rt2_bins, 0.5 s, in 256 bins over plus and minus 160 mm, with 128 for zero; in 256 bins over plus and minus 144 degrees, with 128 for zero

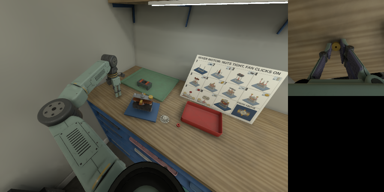R 780 236 882, 0 1 -100, -70 -71 0, 22. Base. Head 3 42. Camera 239 4 1350, 74 4 -67, 5 -100 0

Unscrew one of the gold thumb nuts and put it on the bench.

0 128 128 128 128 128 128 177 128 128 128 128 128
